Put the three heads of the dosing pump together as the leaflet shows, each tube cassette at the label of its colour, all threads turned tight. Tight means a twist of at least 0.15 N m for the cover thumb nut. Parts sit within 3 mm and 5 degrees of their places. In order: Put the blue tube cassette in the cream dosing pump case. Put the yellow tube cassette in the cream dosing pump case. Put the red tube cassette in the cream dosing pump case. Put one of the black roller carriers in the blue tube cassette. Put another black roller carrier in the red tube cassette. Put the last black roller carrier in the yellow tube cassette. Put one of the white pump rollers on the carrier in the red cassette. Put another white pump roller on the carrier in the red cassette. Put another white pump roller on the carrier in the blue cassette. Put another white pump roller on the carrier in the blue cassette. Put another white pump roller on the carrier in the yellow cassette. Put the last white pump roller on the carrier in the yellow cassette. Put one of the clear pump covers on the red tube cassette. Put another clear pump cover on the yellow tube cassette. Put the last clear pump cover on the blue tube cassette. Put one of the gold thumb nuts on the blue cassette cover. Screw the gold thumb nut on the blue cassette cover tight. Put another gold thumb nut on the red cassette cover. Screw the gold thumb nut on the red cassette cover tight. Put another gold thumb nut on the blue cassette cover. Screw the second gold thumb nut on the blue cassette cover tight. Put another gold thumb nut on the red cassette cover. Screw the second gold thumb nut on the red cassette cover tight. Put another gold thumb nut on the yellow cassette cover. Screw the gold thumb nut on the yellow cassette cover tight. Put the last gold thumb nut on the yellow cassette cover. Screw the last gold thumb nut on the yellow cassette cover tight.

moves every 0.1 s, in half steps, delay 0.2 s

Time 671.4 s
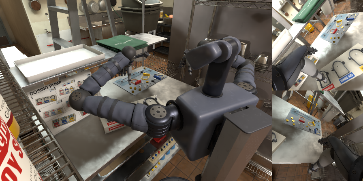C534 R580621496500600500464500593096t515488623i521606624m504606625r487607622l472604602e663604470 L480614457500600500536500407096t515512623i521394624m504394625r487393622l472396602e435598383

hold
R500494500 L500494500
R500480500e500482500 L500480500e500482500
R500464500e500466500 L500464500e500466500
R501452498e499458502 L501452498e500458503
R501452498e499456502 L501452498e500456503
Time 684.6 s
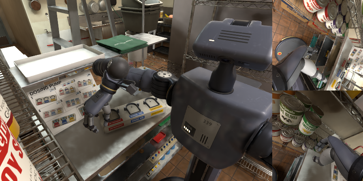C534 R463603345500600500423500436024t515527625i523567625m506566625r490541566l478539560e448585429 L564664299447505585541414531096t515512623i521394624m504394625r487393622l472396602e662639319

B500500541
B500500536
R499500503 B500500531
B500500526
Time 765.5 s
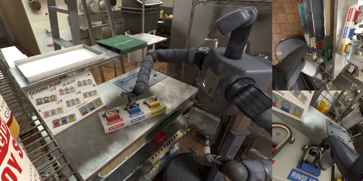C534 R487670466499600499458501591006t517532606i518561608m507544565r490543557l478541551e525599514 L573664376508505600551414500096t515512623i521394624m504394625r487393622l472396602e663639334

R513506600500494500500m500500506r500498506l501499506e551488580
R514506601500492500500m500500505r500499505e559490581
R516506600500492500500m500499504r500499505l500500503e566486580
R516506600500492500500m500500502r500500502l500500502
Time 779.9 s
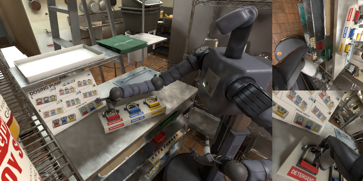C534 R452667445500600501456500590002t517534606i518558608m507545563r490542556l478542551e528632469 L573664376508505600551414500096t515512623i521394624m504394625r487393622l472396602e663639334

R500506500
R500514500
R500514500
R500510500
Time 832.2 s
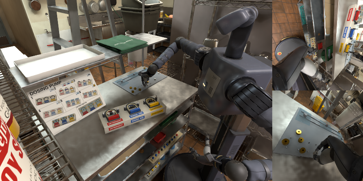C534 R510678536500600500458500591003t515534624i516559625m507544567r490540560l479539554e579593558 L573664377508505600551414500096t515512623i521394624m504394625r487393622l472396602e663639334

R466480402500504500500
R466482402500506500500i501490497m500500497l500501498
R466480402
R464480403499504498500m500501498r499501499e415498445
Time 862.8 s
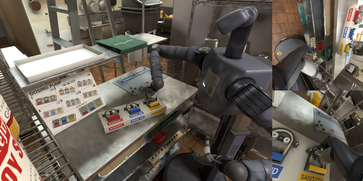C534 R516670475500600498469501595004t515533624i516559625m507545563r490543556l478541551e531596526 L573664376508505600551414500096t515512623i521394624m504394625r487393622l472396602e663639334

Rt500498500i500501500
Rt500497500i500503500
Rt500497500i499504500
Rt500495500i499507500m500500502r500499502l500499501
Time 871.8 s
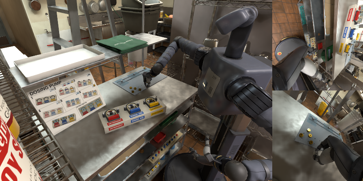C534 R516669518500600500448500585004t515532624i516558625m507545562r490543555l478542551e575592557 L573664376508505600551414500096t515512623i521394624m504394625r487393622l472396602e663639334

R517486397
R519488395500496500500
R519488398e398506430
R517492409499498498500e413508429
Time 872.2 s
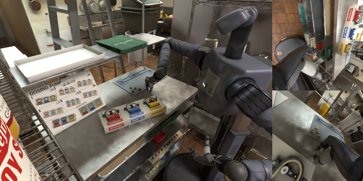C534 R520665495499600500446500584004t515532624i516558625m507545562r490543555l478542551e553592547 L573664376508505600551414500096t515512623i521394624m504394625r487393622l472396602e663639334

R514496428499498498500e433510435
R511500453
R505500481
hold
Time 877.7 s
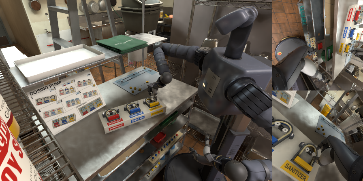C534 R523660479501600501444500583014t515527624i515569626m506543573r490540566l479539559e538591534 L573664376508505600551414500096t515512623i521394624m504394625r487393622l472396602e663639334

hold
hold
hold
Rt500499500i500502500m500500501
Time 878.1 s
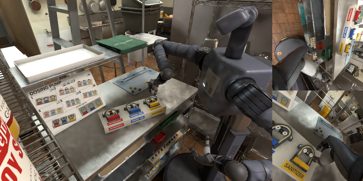C534 R523658479501600501444500583013t515527624i515567626m506543574r490540566l479539559e538590534 L573664376508505600551414500096t515512623i521394624m504394625r487393622l472396602e663639334

Rt500491502i500512502m499501510
Rt500477502i504525502m498515535
Rt500467499i507532499m498537547
Rt501470497i506525497m499558538
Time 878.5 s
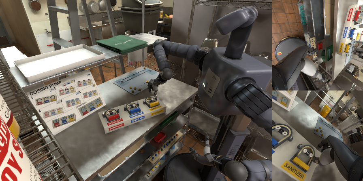C534 R523658479501600501444500583040t515512627i517586628m505549599r490540566l479539559e538590534 L573664376508505600551414500096t515512623i521394624m504394625r487393622l472396602e663639334

Ri505514496m502543516
Rt500492498m502526501
Rm502511499
hold
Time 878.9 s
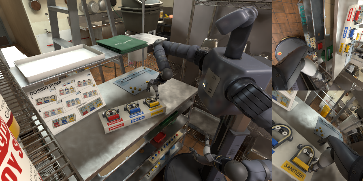C534 R523658479501600501444500583096t515488623i523602626m506601625r490540566l479539559e538590534 L573664376508505600551414500096t515512623i521394624m504394625r487393622l472396602e663639334

hold
Rm500501500
R492500503t500510502i501497500m500494500
R471504515501504502500t500512502i501491500m500488500
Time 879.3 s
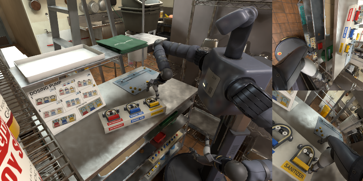C534 R523658479501600501444500583096t515488623i523601626m507606625r490540566l479539559e538590534 L573664376508505600551414500096t515512623i521394624m504394625r487393622l472396602e663639334

R448508528501506502500t500515501m500488500
R429510539500508500500t500510500m500488500
R416512546500508500500t500509500i500494499m500488500e519492521
R412514550498508501500t500510500i500491500m500488500e514494514
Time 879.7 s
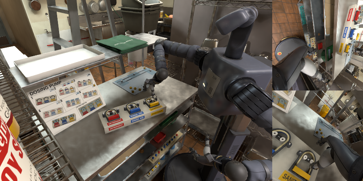C534 R511660486501600501448500585071t515505625i524592626m506590625r490540566l479539559e541590537 L573664376508505600551414500096t515512623i521394624m504394625r487393622l472396602e663639334

R412512550498508501500t500510500i500490500m500488500e509494508
R413514551501510502500t500509500i500489500m500488500
R413514551501510502500t500509500i500489500m500488500
R414514553500510503500t500509500i500488500m500495500
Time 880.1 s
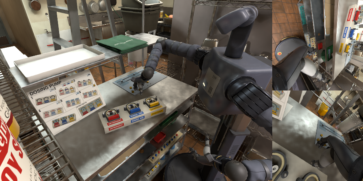C534 R492663497501600501454500589045t515516625i524579626m506575626r490540566l479539559e543589539 L573664376508505600551414500096t515512623i521394624m504394625r487393622l472396602e663639334

R416514554500510503500t500504500i500494500m500496500
R418514558500510500500t500504500i500496500e483502485
R420512561500510500500t500504499i500497499m500497499
R423510564500512503500t500503500i500499500m500499500
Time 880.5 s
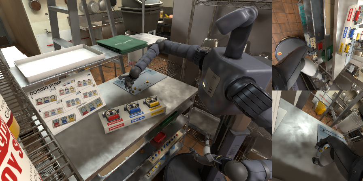C534 R475666508501600500460500592032t515522625i524570626m506569626r490540566l479539559e540590536 L573664376508505600551414500096t515512623i521394624m504394625r487393622l472396602e663639334

R430512569500514503500t500501500
R436512577501514502500m500501500
R445512582501516502500
R457512588500516503500e486514483
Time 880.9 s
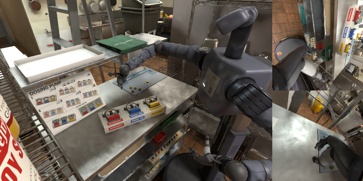C534 R460668523501600500470500595029t515525625i524569626m506568625r490540566l479539559e536593532 L573664376508505600551414500096t515512623i521394624m504394625r487393622l472396602e663639334

R472514594500518503500e489514486
R490514597501518502500e498514494
R508514596501518502500e502514503
R522512598501520502500
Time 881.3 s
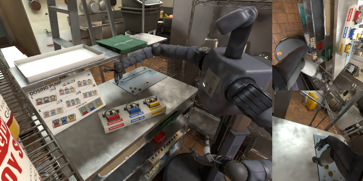C534 R453671544501600500482501598029t515525625i524569626m506569625r490540566l479539559e534596529 L573664376508505600551414500096t515512623i521394624m504394625r487393622l472396602e663639334

R528512590501518502500
R526508571501514502500
R520506548500508500500
R510504523500504500500
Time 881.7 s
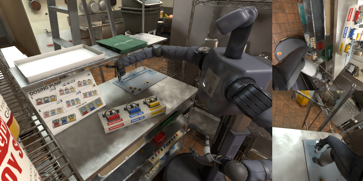C534 R459673563500600500495500600029t515525625i524569626m506569625r490540566l479539559e537599532 L573664377508505600551414500096t515512623i521394624m504394625r487393622l472396602e663639334

hold
hold
hold
hold
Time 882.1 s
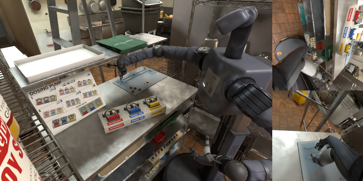C534 R460674566500600500497500600029t515525625i524569626m506569625r490540566l479539559e537600532 L573664376508505600551414500096t515512623i521394624m504394625r487393622l472396602e663639334

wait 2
R502508499
R505520496
R503524498
R502524499
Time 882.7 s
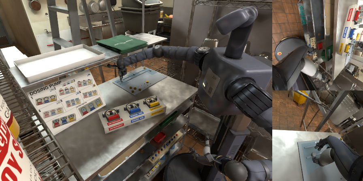C534 R460676565500600500497500600029t515525625i524569626m506569625r490540566l479539559e537601532 L573664376508505600551414500096t515512623i521394624m504394625r487393622l472396602e663639334

R500518500
R500512500
hold
hold
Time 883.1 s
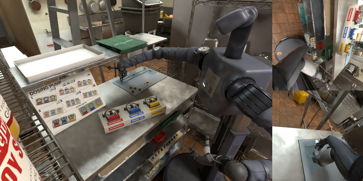C534 R460680565500600500497500600029t515525625i524569626m506569625r490540566l479539559e537603531 L573664376508505600551414500096t515512623i521394624m504394625r487393622l472396602e663639334

R500500500
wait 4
Rt500506499i500493499m500495500
hold
Rt500506500i500494500m500495500
Ri500496500m500495500
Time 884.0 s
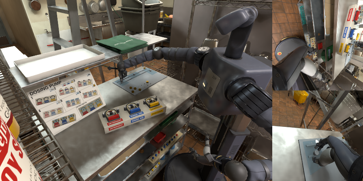C534 R460680565500600500497500600021t515529624i524564625m506565625r490540566l479539559e537603531 L573664376508505600551414500096t515512623i521394624m504394625r487393622l472396602e663639334

Rt500503500i500496500m500495500
Rt500504500i500495500m500495500
Rt500500499i500495500m500501500
Rt500504499i499499499m500498499
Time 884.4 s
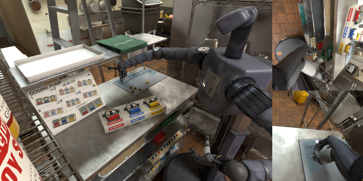C534 R460680565500600500497500600014t515531625i524560625m507561626r490540566l479539559e537603531 L573664376508505600551414500096t515512623i521394624m504394625r487393622l472396602e663639334

Rt501510497i499497498m500496498r500500498l500500499
Rt501512497m500495498r500500497l501500497
R500490500i499496499
R500476500m499495498r500500497l501501497
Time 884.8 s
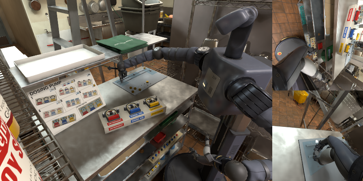C534 R460680566500600500497500600012t515532624i524559625m507561625r490540564l479539558e537603531 L573664376508505600551414500096t515512623i521394624m504394625r487393622l472396602e663639334

R499472486500496500500r500500497
R499480460500488500500l500500498e507476515
R496486434500480500500i499495498r500500497l500500498e510476515
R494488413500474500500e506476511
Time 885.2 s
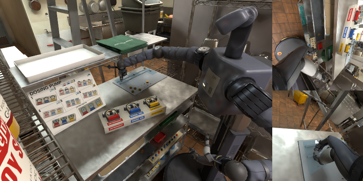C534 R460676562500600500493500600012t515533624i524560625m506561625r490540561l479540555e538599533 L573664377508505600551414500096t515512623i521394624m504394625r487393622l472396602e663639334

R494486403500472500500r500501497l500501498e502480506
R494486400500472500500
R494486400499470498500
R493486401499470498500r500501498l500501498
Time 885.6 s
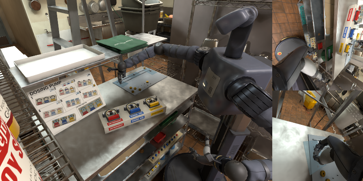C534 R459673544500600500475499597012t515533624i524559625m506561625r490541558l479541553e539595535 L573664376508505600551414500096t515512623i521394624m504394625r487393622l472396602e663639334

R493488401500472500500
R493486401500472500500t501511497m500494498r499501499e483488482
R493486398499470498500t501512496i499494498r499502499e480486478
R493486398499470498500t500511497i499495499e483490478
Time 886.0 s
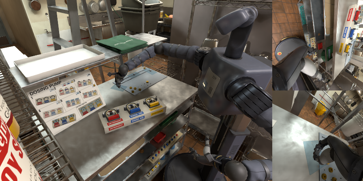C534 R458671522500600501455499589012t515533624i524559625m506561625r490542556l478542551e537593532 L573664376508505600551414500096t515512623i521394624m504394625r487393622l472396602e663639334

R493486401498470501500t500509498i499496499m500495498r500501500e481490477
R492484404498472501500
R494482403500472500500
R494478400499470498500t500510497i499495498
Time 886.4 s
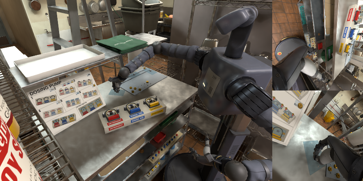C534 R456667498500600500434500575012t515533624i523559625m506561625r490543556l478542551e532591527 L573664376508505600551414500096t515512623i521394624m504394625r487393622l472396602e663638334

R494472403499472498500t501512496i499494498m500494497e477486465
R492468404500472500500t501513496m500493497e476482460 Le500500500
R494470405500472500500i499494498e478484459
R495472404498472501500t501513496e478486456
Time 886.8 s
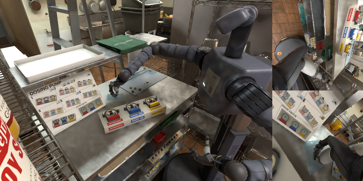C534 R454662479500600500421500561012t515533624i523559625m506561625r490543556l478542551e527589519 L573664376508505600551414500096t515512623i521394624m504394625r487393622l472396602e663638334

R494476403498472501500 Le500500497
R493484401500472500500
R493492411500474500500
R496502431500478500500
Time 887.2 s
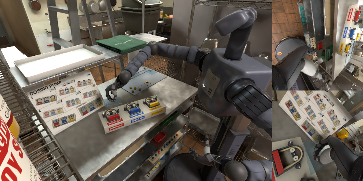C534 R453656454500600500408500540012t515533624i523559625m506561625r490543556l478542551e522586508 L573664376508505600551414500096t515512623i521394624m504394625r487393622l472396602e663639334

R498504458498486501500
R498506484
R499504498
R501502502
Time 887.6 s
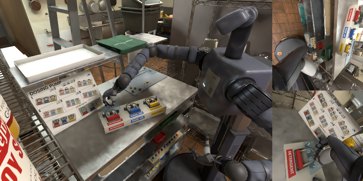C534 R452657444500600500405500530012t515533624i523559625m506561625r490543556l478542551e520588502 L573664376508505600551414500096t515512623i521394624m504394625r487393622l472396602e663639334

hold
hold
hold
R500500500
hold
